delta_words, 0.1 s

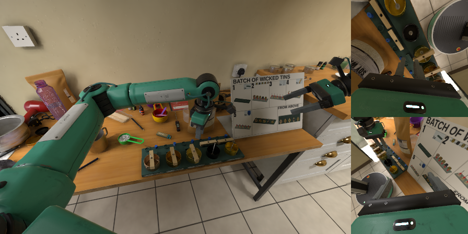R 448 284 443, -72 64 27, 35 0 94, 100. L 100 400 398, 0 100 0, -48 -1 -88, 24. Base. Head 18 38. Camera 517, 0 62 79, 100 0 0

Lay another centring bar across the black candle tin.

R right 0 L right 6 away 5 ccw 10 B500500500 E499500
